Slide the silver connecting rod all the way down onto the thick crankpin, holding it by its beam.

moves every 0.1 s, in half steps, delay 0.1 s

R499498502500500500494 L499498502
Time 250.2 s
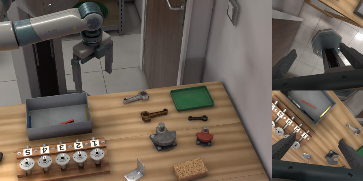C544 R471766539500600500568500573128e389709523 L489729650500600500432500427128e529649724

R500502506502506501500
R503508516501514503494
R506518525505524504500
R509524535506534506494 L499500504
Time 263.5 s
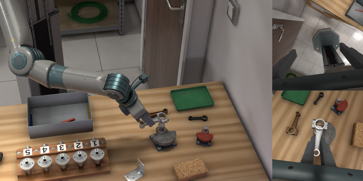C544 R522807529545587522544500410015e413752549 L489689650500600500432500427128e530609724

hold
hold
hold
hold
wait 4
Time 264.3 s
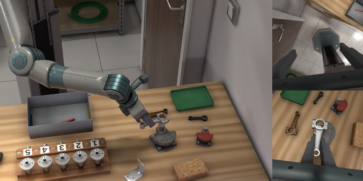C544 R522807529545587521544499410015e413752549 L489689650500600500432500426128e530609724

R497508501
R496516501
R496522501
R497518501
R497514501
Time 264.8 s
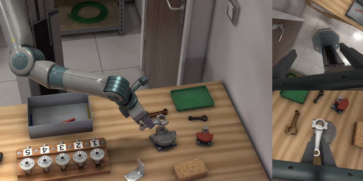C544 R522810529545587522544500410015e414753550 L489689650500600500432500427128e530609724

R497510501
R497510501500500500500
R497508501
R499506502
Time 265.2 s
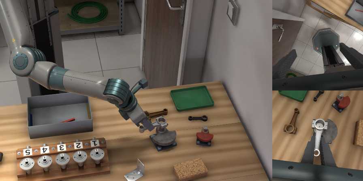C544 R522812529545587522544500410015e414754550 L489689650500600500432500427128e530609724

hold
hold
hold
R497496503
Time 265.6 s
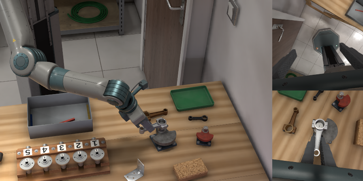C544 R522813529545587521544499410015e414754550 L489690650500600500432500427128e530609724

R497498503
R497506503
R497514503
R497520503
R497522503
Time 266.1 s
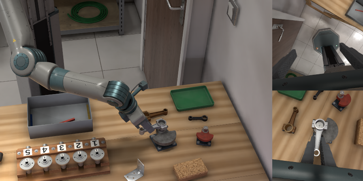C544 R522815529545587521543499410015e414754551 L489689650500600500432500426128e530609724

R497520503
R497516503
hold
hold
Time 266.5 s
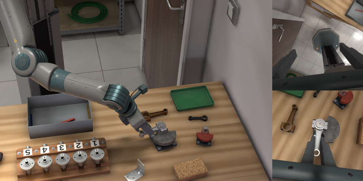C544 R522819529545586521544499410015e415755552 L489689650500600500432500427128e530609724

hold
R497500503499498502535
hold
hold
R499496502500500500500
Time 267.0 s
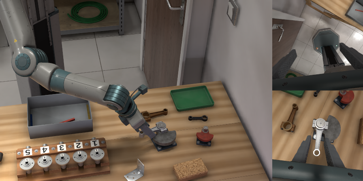C544 R522819529545587522544500410050e415755552 L489689650500600500432500427128e530609724

R497488501
R494470498
R489442496
R484414492e483474471
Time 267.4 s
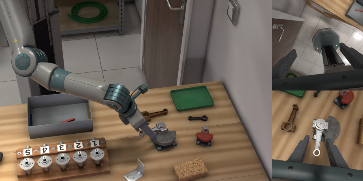C544 R522817529545587522544500410050e415755552 L489689650500600500432500427128e530609724

R479398493e480468466
R480392491e483464464
R483406494
R487426495
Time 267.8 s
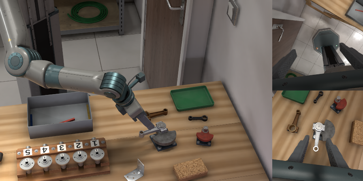C544 R519802528545587521544499410050e410751546 L489689650500600500432500427128e530609724

R490452499
hold
hold
hold
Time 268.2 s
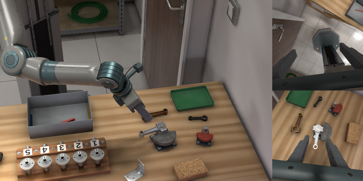C544 R517792527545587521544500410050e409747543 L489689650500600500432500427128e530609724

hold
hold
hold
hold
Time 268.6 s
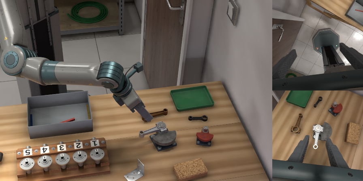C544 R517792527545587522544500410050e409747543 L489689650500600500432500427128e530609724

hold
hold
hold
hold
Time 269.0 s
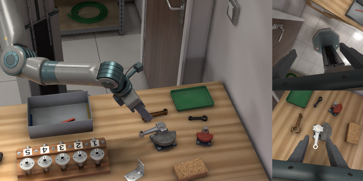C544 R517792527545587522544500410050e409747543 L489689650500600500432500427128e529609724

done
